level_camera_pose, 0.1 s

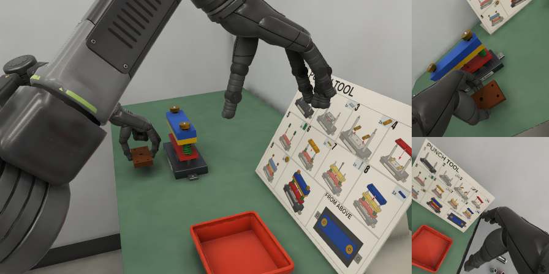R 75 155 451, 0 100 0, 96 0 27, 96, tips 15 -12 123, 21 106 124, 4 106 125, -13 107 122, -28 104 102. L -212 432 898, 0 100 0, -96 0 -27, 44, tips 15 -18 124, 23 -76 125, 5 -76 125, -10 -40 61, -21 -40 55. Base. Camera 483, -3 40 92, 100 7 0
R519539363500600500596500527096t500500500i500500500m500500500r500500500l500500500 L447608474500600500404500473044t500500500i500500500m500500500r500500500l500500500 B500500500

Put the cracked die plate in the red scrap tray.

R518539362500600500596500527096 L448593473500600500404500474029t504458485i498524494m500520493r500499497l500500498
